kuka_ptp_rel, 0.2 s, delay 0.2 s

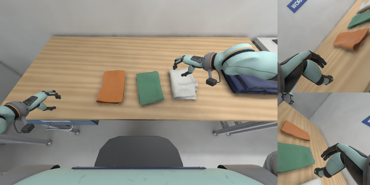R joints 63 88 -62 129 79 -34 32, 454 -189 990, 18 18 -97, 68 69 25, 35, tips 13 15 104, 18 63 105, 4 63 105. L joints -42 66 30 140 66 -44 31, 323 383 923, 23 -5 -97, -95 19 -24, 35, tips 12 -15 104, 18 -63 105, 4 -63 105. Torso joints 243. Base. Head 0 53. Camera 129 0 1351, 50 0 -87, 0 -100 0

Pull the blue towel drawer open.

R: PTP_REL {A1 -0.31, A2 -0.30, A3 -0.14, A4 -0.21, A5 -0.43, A6 0.13, A7 0.02}
R: GRIP(35.2)
L: PTP_REL {A1 -5.68, A2 -3.95, A3 0.84, A4 -2.08, A5 2.37, A6 7.21, A7 -9.83}
L: GRIP(35.1)
SET_torso({t1 2.0})
